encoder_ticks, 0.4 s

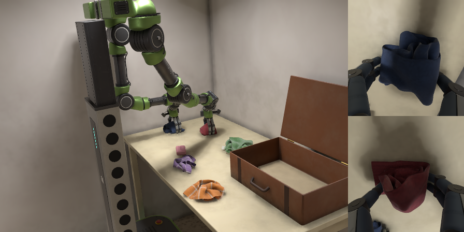R joints -31 29 47 37 -54 115, 557 124 22, 0 0 -100, -18 -98 1, 83, tips 0 -50 146, 12 49 147, -12 49 147. L joints 1 -9 97 -40 -89 -87, 395 298 19, 0 0 -100, -4 100 0, 99, tips 0 59 145, 12 -58 147, -12 -57 146. Torso joints 711. Base. Camera -457 -1692 815, 38 87 -31, 90 -42 -9
1697,2377,2588,2464,1437,3359,83,0,-50,146,12,49,147,-12,49,147,2059,1941,3148,1593,1039,1056,99,0,59,145,12,-58,147,-12,-57,146,711,0,0,2048

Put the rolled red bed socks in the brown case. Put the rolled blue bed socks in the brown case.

1697,2377,2588,2464,1437,3359,50,0,-34,146,12,31,147,-12,31,147,2065,1941,3148,1593,1042,1052,64,0,40,146,12,-39,147,-12,-37,146,711,0,0,2048
